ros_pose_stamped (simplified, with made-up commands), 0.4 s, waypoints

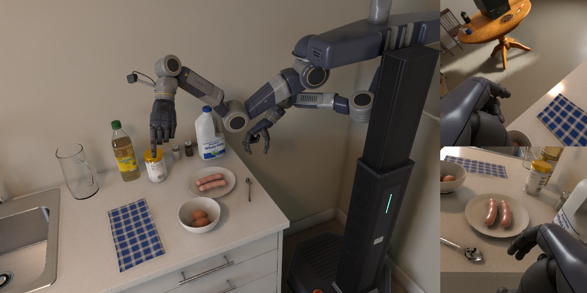R 195 365 99, -33 17 -93, 38 92 3, 48, tips 15 15 124, 24 78 125, 6 78 125, -10 40 66, -22 39 60. L 60 778 344, 7 25 -97, 96 -27 0, 72, tips 15 12 123, 15 -106 124, 7 -44 74, -10 -40 66, -22 -39 59. Camera -809 856 877, 79 -26 -55, -36 -93 -8
right_pose: {position: {x: 0.1948, y: 0.3646, z: 0.0988}, orientation: {x: -0.187, y: -0.964, z: -0.052, w: 0.184}}
right_gripper: {position: 0.0477}
right_thumb: {thumb_x: 0.0151, thumb_y: 0.0155, thumb_z: 0.1244}
right_index: {index_x: 0.0236, index_y: 0.0778, index_z: 0.1255}
right_middle: {middle_x: 0.0064, middle_y: 0.0785, middle_z: 0.1253}
right_ring: {ring_x: -0.0099, ring_y: 0.0400, ring_z: 0.0657}
right_little: {little_x: -0.0215, little_y: 0.0390, little_z: 0.0597}
left_pose: {position: {x: 0.0599, y: 0.7777, z: 0.3440}, orientation: {x: -0.789, y: -0.600, z: -0.104, w: 0.078}}
left_gripper: {position: 0.0722}
left_thumb: {thumb_x: 0.0150, thumb_y: 0.0124, thumb_z: 0.1230}
left_index: {index_x: 0.0150, index_y: -0.1057, index_z: 0.1237}
left_middle: {middle_x: 0.0065, middle_y: -0.0440, middle_z: 0.0736}
left_ring: {ring_x: -0.0097, ring_y: -0.0402, ring_z: 0.0660}
left_little: {little_x: -0.0215, little_y: -0.0393, little_z: 0.0594}

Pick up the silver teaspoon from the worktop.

right_pose: {position: {x: 0.1306, y: 0.4397, z: 0.0760}, orientation: {x: -0.188, y: -0.963, z: -0.055, w: 0.183}}
right_gripper: {position: 0.0475}
right_thumb: {thumb_x: 0.0153, thumb_y: 0.0153, thumb_z: 0.1243}
right_index: {index_x: 0.0238, index_y: 0.0785, index_z: 0.1247}
right_middle: {middle_x: 0.0071, middle_y: 0.0784, middle_z: 0.1254}
right_ring: {ring_x: -0.0100, ring_y: 0.0400, ring_z: 0.0654}
right_little: {little_x: -0.0213, little_y: 0.0390, little_z: 0.0604}
left_pose: {position: {x: 0.0591, y: 0.7792, z: 0.3448}, orientation: {x: -0.787, y: -0.603, z: -0.106, w: 0.080}}
left_thumb: {thumb_x: 0.0148, thumb_y: 0.0117, thumb_z: 0.1228}
left_index: {index_x: 0.0154, index_y: -0.1053, index_z: 0.1239}
left_middle: {middle_x: 0.0065, middle_y: -0.0440, middle_z: 0.0737}
left_ring: {ring_x: -0.0098, ring_y: -0.0403, ring_z: 0.0659}
left_little: {little_x: -0.0211, little_y: -0.0395, little_z: 0.0590}
